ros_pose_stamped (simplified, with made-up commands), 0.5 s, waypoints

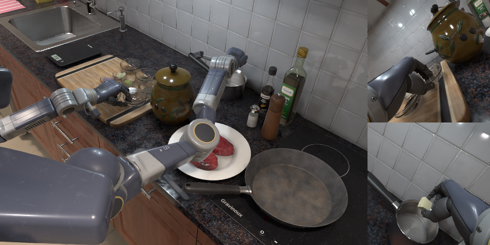R 769 -572 122, 55 -12 -83, 72 -43 54, 15, tips 15 25 125, 15 67 126, 6 43 72, -10 40 64, -21 39 58. L 608 -181 48, 43 -44 -79, -56 56 -62, 2, tips 15 -38 125, 24 -54 125, 6 -54 126, -10 -42 60, -22 -40 55. Camera -357 -391 754, 77 0 -64, 2 -100 3
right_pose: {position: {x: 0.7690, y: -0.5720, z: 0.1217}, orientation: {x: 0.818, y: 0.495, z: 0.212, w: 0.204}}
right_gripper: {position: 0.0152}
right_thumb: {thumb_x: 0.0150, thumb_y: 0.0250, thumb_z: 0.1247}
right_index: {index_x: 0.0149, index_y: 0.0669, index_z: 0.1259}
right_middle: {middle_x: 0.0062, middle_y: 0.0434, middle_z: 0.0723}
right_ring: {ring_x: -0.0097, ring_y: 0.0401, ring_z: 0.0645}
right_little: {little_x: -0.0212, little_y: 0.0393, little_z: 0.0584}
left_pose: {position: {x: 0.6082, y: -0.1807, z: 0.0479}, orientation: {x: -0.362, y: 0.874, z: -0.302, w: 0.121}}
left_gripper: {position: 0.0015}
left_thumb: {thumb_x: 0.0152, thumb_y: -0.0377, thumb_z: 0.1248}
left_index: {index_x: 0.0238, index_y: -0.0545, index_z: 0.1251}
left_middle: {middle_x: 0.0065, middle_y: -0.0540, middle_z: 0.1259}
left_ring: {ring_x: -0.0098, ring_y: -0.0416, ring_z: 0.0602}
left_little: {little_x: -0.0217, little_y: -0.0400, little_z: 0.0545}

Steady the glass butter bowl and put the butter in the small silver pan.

right_pose: {position: {x: 0.7844, y: -0.5766, z: 0.0661}, orientation: {x: 0.818, y: 0.495, z: 0.212, w: 0.204}}
right_gripper: {position: 0.0003}
right_thumb: {thumb_x: 0.0153, thumb_y: 0.0278, thumb_z: 0.1242}
right_index: {index_x: 0.0152, index_y: 0.0641, index_z: 0.1256}
right_middle: {middle_x: 0.0061, middle_y: 0.0435, middle_z: 0.0728}
right_ring: {ring_x: -0.0097, ring_y: 0.0402, ring_z: 0.0649}
right_little: {little_x: -0.0209, little_y: 0.0393, little_z: 0.0590}
left_pose: {position: {x: 0.6082, y: -0.1806, z: 0.0480}, orientation: {x: -0.362, y: 0.874, z: -0.302, w: 0.121}}
left_gripper: {position: 0.0000}
left_thumb: {thumb_x: 0.0153, thumb_y: -0.0428, thumb_z: 0.1235}
left_index: {index_x: 0.0231, index_y: -0.0531, index_z: 0.1248}
left_middle: {middle_x: 0.0059, middle_y: -0.0503, middle_z: 0.1239}
left_ring: {ring_x: -0.0098, ring_y: -0.0417, ring_z: 0.0601}
left_little: {little_x: -0.0215, little_y: -0.0400, little_z: 0.0544}
